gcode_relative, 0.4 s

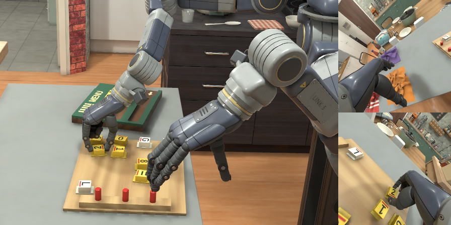R 562 33 30, 2 1 -100, 100 8 2, 14, tips 15 26 125, 15 66 126, 7 44 74, -10 41 66, -21 40 59. L 428 549 248, 0 0 -100, -100 0 0, 96, tips 15 12 123, 21 -106 124, 4 -106 125, -13 -107 122, -28 -104 102. Base. Camera 596 1319 716, -15 -90 -41, -99 14 5

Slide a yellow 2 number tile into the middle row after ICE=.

T1 G91 G1 X-0.5 Y-0.5 Z10.4 A0.0 B0.0 C0.0 S0.0
T1 M100 (thumb) 1.0 14.6 -3.9
T1 M100 (index) 2.0 -12.5 -3.3
T1 M100 (middle) 0.1 0.0 -4.3
T1 M100 (ring) 0.0 0.0 -3.9
T1 M100 (little) -0.2 0.0 -2.5
